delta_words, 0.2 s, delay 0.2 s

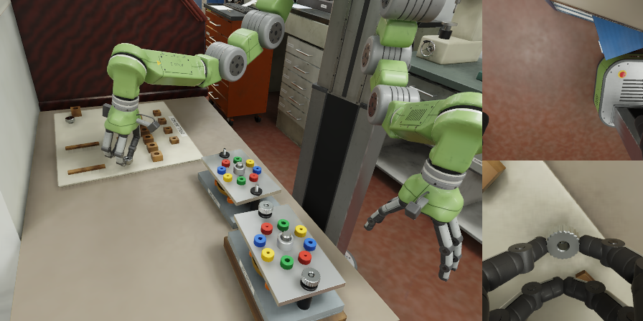R -287 479 749, -21 98 4, -20 0 -98, 21, tips 18 -18 146, 18 20 146, -18 6 141, -18 -5 141. L 350 447 448, 0 100 0, -64 0 77, 126, tips 18 74 147, 18 -74 147, -18 -74 147, -18 74 147. Base. Camera 520, 4 53 84, 100 -7 0

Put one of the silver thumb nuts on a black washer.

R right 1 up 15 tipaway 0 close 15t500514495i500479492m500495498r500506498 L right 0 B500500500
